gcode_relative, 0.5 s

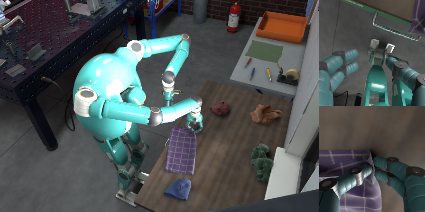R 444 136 795, 1 0 -100, 94 35 1, 2, tips 0 -8 141, 12 10 144, -12 11 144. L 253 195 869, -1 0 -100, 26 -97 -1, 43, tips 0 31 146, 12 -29 147, -12 -29 147. Base. Camera 769 -917 2078, -33 63 -70, 90 43 -4

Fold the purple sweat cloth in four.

T1 G91 G1 X-3.1 Y-0.7 Z-1.2 A0.0 B0.0 C0.0 S0.0
T1 M100 (thumb) 0.0 5.1 -1.3
T1 M100 (index) 0.0 -6.0 -1.4
T1 M100 (middle) 0.0 -5.6 -1.6
T2 G91 G1 X0.0 Y0.0 Z0.0 A0.0 B0.0 C0.0 S42.7
